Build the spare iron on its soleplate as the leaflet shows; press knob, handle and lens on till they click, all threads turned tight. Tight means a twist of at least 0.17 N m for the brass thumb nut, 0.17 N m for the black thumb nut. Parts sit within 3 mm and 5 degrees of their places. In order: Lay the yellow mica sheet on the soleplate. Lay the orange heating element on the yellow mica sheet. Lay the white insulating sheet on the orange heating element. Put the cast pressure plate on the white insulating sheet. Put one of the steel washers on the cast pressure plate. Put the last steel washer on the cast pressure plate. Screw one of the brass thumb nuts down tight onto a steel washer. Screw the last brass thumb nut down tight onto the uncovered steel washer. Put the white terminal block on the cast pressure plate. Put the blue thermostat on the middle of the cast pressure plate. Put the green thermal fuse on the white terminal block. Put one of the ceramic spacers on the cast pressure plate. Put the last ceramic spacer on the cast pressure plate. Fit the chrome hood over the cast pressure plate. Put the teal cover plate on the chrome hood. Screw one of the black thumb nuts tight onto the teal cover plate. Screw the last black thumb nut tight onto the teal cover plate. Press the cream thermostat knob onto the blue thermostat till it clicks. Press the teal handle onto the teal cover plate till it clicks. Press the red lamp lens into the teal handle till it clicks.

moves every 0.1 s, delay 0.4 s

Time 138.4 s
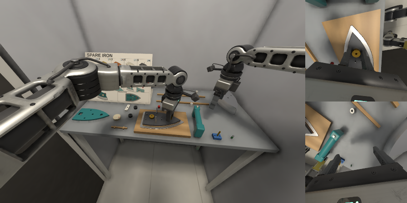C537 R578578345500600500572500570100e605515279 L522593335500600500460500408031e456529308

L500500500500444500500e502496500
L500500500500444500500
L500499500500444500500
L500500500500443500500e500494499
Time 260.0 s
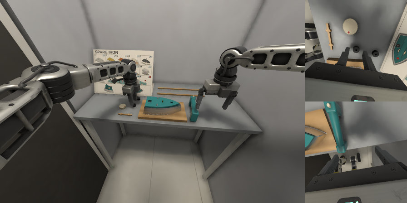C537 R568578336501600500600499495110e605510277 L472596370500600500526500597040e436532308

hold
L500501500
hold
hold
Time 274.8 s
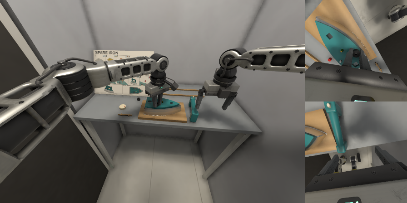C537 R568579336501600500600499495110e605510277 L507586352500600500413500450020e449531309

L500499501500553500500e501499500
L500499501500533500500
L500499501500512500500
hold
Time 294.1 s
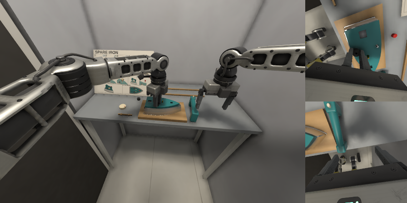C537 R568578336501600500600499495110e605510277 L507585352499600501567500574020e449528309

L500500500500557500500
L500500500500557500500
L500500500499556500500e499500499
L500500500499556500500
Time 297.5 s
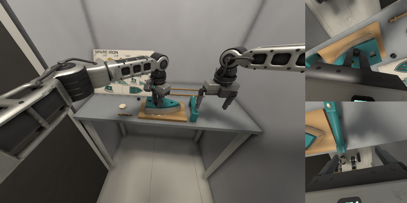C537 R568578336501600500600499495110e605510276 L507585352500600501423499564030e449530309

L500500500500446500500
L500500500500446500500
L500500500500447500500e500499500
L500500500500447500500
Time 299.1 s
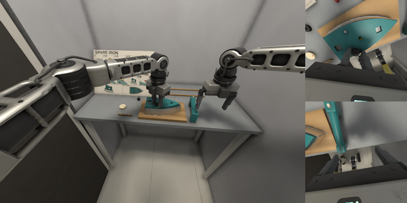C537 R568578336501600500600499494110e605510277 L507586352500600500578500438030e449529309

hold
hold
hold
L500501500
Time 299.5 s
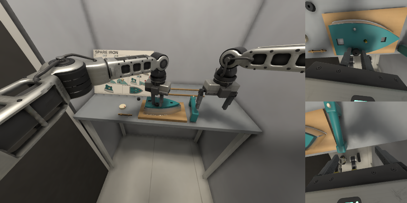C537 R568578336501600500600499495110e605510277 L507585352500600500592500462030e449528309

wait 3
L500500500500522500482
L500500500500544500500
L500501500500552500500
L500501500500553500500e500499500
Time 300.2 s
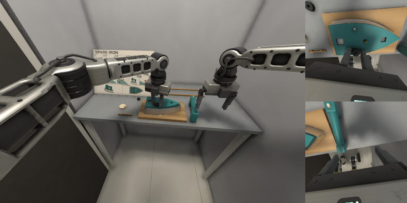C537 R568578336501600500600499494110e605510277 L507585352500600500592500462030e449528309

L500501500500553500500
L500502500500553500500
L500503500499553500500
L500503500499553500500e501502500
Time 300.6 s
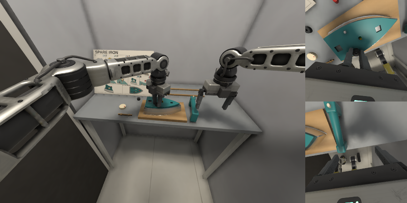C537 R568578336501600500600499494110e605510277 L507585352500600500562501422020e449529309

L500503500500553500500
L500503500500553500500
L500503500500553500500
L500503500500553500500e499501500
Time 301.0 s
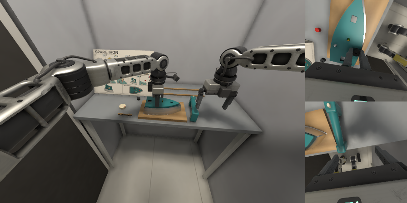C537 R568578336501600500600499494110e605509277 L507585352500600500489500401020e449529309

L500503500500553500500
L500503500500553501500
L500503500499553501500e501502499
L500503500499554500504
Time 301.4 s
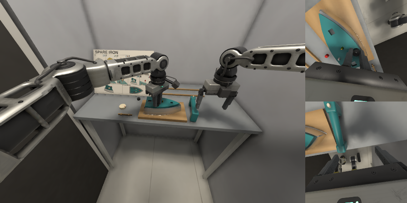C537 R568578336501600500600499494110e605510277 L507585352500600501422500437020e449530309

L500503500500554500500
L500503500500550500500e500499500
L500500500500493500500
hold
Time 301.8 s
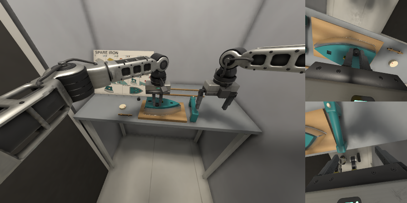C537 R568578336501600500600499495110e605510277 L507586352500600501401500510020e449531309

R500500500
hold
hold
L500500500500506500500
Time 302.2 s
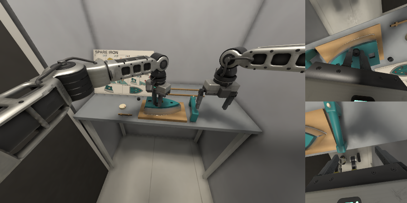C537 R568578336501600500600499495110e605510277 L507586352500600501414500552020e449530309

L500500500500512500500
L500501500500515500500
L500501500500517500500
L500502500500517500500
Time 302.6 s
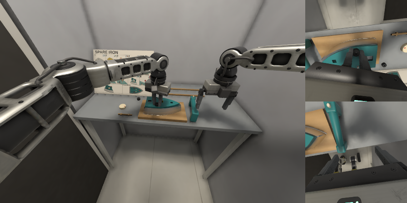C537 R568578336501600500600499495110e605510276 L507586352500600501410500543020e449530309

L500502500500515500500
L500502500500510500500
hold
hold
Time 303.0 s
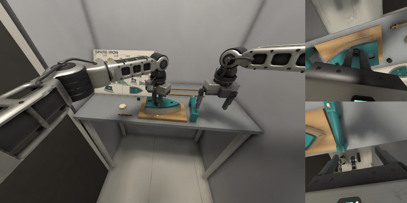C537 R568578336501600500600499494110e605510277 L507586352500600501420500560020e449531309

L500500500500500500500
hold
hold
hold
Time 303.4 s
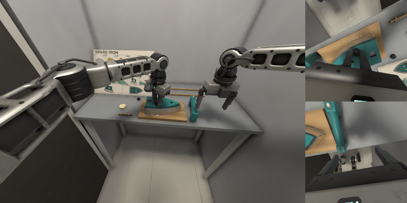C537 R568578336501600500600499494110e605510277 L507586352500600501427500569021e449531309

L500500500500500500519
hold
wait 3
L500495500
L499490500
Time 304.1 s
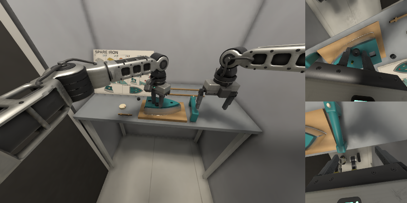C537 R568578336501600500600499494110e605510276 L507586352500600501427499569040e449531309

L495482501499492500500
L489478502499482500500
L483482503500472501500
L479492503500465501500
L477500504500462500500e482498500
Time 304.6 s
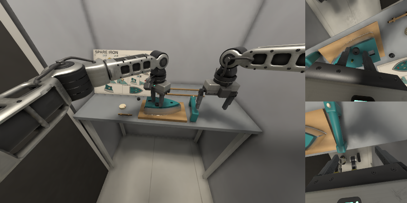C537 R568578336501600500600499495110e605510277 L507583352500600501427500568040e449530309

L477504504500461500500e481500499
L477506504500461500500e481500498
L478507504500461500500
L477506504500461500500
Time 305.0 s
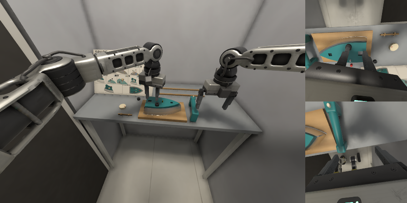C537 R568578336501600500600499495110e605510277 L499577353500600500405500530040e444527309

L478506503500461500500
L477508504499461500500
L478511504499462500500e484503496
L479516504500464500500
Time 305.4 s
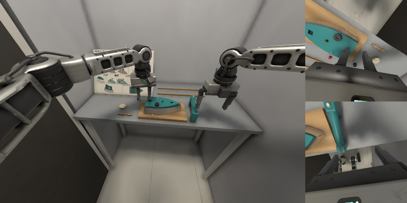C537 R568578336501600500600499495110e605510276 L490579355500600500404500473040e436527308

L481520503500467501500
L486521502500477501500
L493518501500489500500
L498510500500496500500
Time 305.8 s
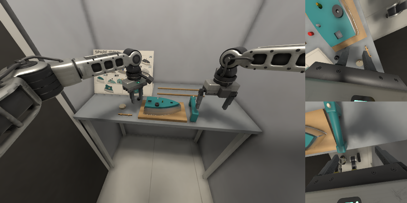C537 R568578336500600500600499494110e605510276 L480583356501600500434500425040e429529307

L500504500
hold
hold
hold
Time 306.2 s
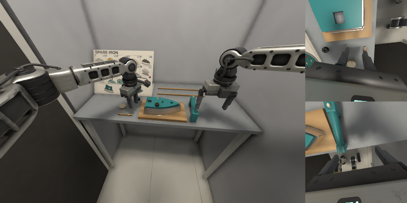C537 R568578336501600500600499494110e605510277 L475592357500600499457500410040e425533306

B507500500
B521500500
B537500500
B549500500
B553500500
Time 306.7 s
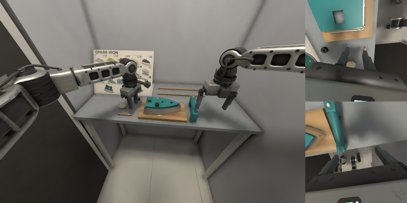C537 R568578336501600500600499494110e605510277 L475592357500600499458499409040e425534306

B550500500
B539500500
B524500500
hold
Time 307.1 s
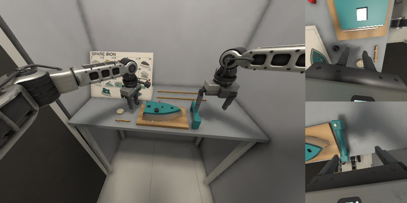C537 R568578336501600500600499495110e605510277 L475592357500600500458500409040e425534306

hold
hold
hold
hold
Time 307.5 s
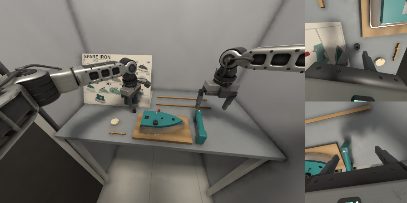C537 R568578336500600499600499494110e605510276 L475592357500600499458499409040e425534305

hold
L500500500500496500500
L500500500500490500500
L500500499500481500500
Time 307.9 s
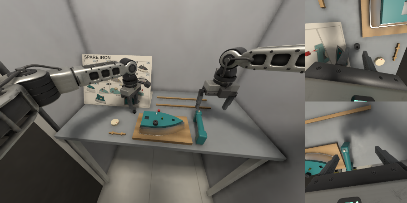C537 R568578336501600500600499495110e605510277 L475592357500600499458499409040e425534306

L500500499500472500500
L499501499500466500500
L499502500500464501500
L500503500500465501500e500498500
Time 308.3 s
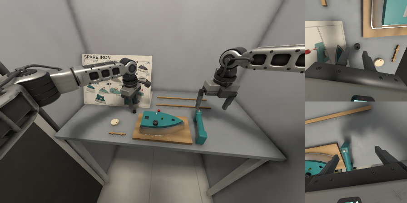C537 R568578336501600500600499495110e605510277 L475592357500600499464499407040e425534306

L500505499500469500500
L500507499500479500500
L500509500500489500500
L500506500500495500500
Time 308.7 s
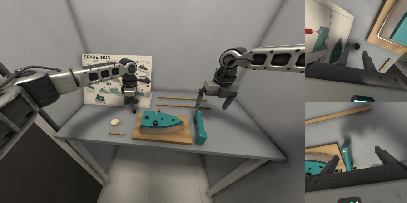C537 R568578336501600500600499494110e605510277 L475592357500600500510500400040e424535306

hold
hold
hold
hold
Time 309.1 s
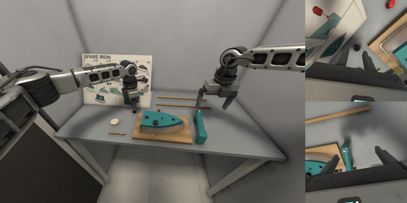C537 R568578336501600500600499494110e605509276 L475595357500600500542500409040e424535306

L500504499
L500509499
L500515499
L501517499
L501514499
L500509500
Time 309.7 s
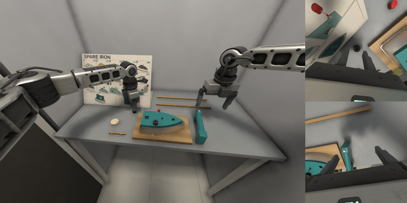C537 R568578336501600500600499494110e605509276 L475596357500600500543500410040e424535306

L500504500
hold
hold
hold
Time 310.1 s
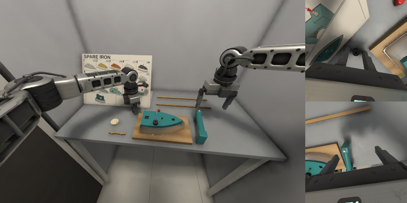C537 R568578336501600500600499495110e605509276 L475602356500600499543499410040e424538306

hold
L500501500500500500476
hold
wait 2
L500498500
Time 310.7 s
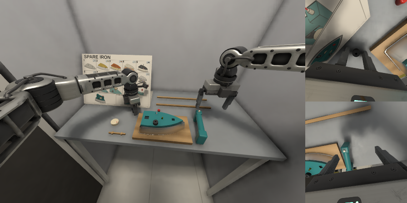C537 R568578336501600500600499495110e605509277 L475603356500600500543500410040e424539306

L500493500
L503482498500496500500
L508470495500489500500
L514465492500480500500e503481502
L519467489500471500500e508481503
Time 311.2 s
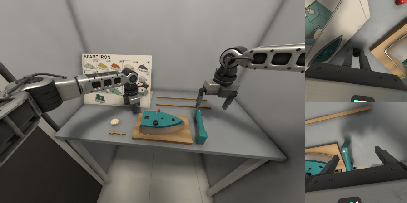C537 R568578336501600500600499494110e605509276 L475603356500600500543500410020e424539306

L523473486499466500500e509485502
L524479485500464500500
L524483485500463500500
L524486485500463500500
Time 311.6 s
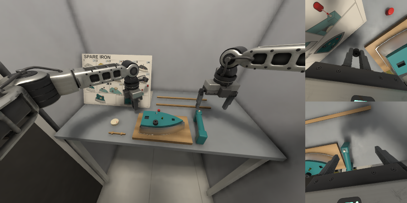C537 R568578336501600500600499494110e605510276 L478592354500600500557500418020e425534306

L524488485500463500500
L524488485500464500500e514490502
L522489486499466500500
L520490488500468500500
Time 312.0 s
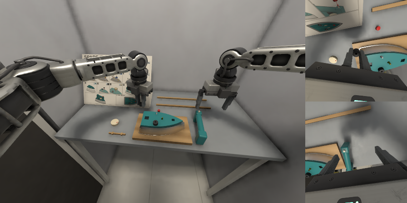C537 R568578336501600500600499495110e605510277 L488582348500600500590500457020e429529307

L519493489500471500500
L517495489500473500500
L513499491500479500500
L508505495500488500500
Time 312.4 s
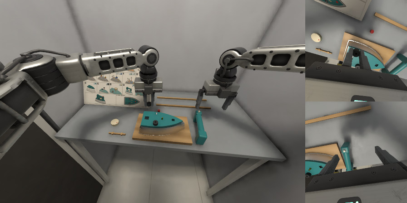C537 R568578336501600500600499495110e605510277 L498577342500600500600500508020e435525308

L504507498500494500500
hold
L500501500
hold
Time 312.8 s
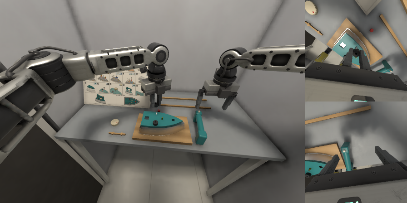C537 R568578336501600500600499495110e605510277 L505575337500600500589500545020e439524308

hold
hold
hold
hold
hold
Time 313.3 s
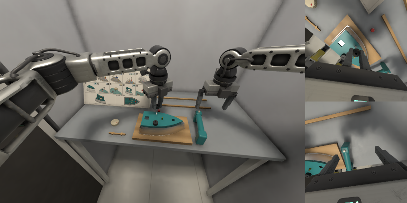C537 R568578336501600500600499494110e605510277 L506577337500600500587500550020e440525309

hold
L500506500
L500513499
L500517499e498506500
L500516500e499504500
L500512500
L500508500
L500505500
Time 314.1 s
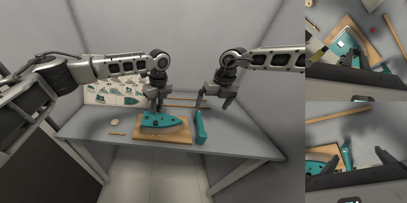C537 R568578336501600500600499494110e605510277 L506581336500600500587500550020e440527309

L500503500
hold
hold
hold
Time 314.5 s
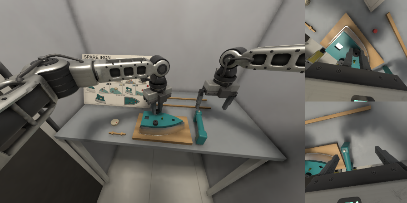C537 R568578336501600500600499494110e605510277 L506585336500600500587500550020e440528309

hold
L500501500500522500500
L500501500500543500500
L500501500500552500500
